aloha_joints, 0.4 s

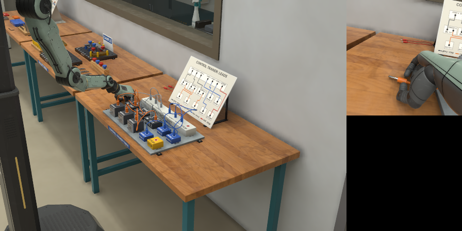R joints -32 18 53 -25 -25 69, 640 349 -1, 16 44 -89, 98 -18 9, 10, tips 23 36 128, 24 77 131, 8 52 90, -14 48 80. Torso joints 735. Base. Camera -389 -1844 1078, 48 76 -44, 85 -53 1
[-0.564, 0.320, 0.929, -0.428, -0.445, 1.198, 0.08, 0.023, 0.036, 0.128, 0.024, 0.077, 0.131, 0.008, 0.052, 0.090, -0.014, 0.048, 0.080, 0.735, 0.000, 0.000, 0.000]

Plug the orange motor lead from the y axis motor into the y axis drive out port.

[-0.564, 0.324, 0.913, -0.442, -0.435, 1.212, 0.03, 0.022, 0.040, 0.129, 0.024, 0.071, 0.131, 0.008, 0.053, 0.090, -0.013, 0.048, 0.079, 0.735, 0.000, 0.000, 0.000]
